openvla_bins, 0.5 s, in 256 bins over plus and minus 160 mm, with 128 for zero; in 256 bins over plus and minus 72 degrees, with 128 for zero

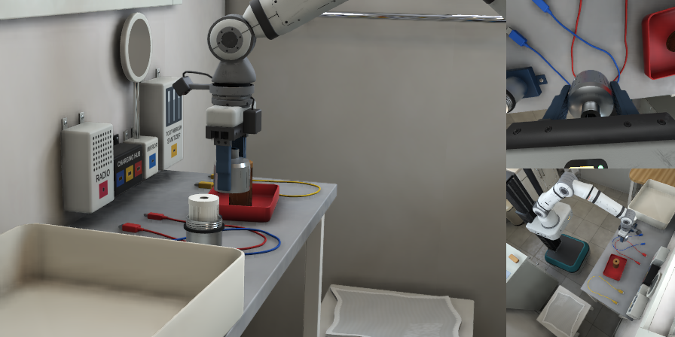R -35 16 1354, -1 97 23, 31 -21 93, 57. Camera 429, 2 -97 -23

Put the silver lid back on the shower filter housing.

113 111 47 128 114 125 112
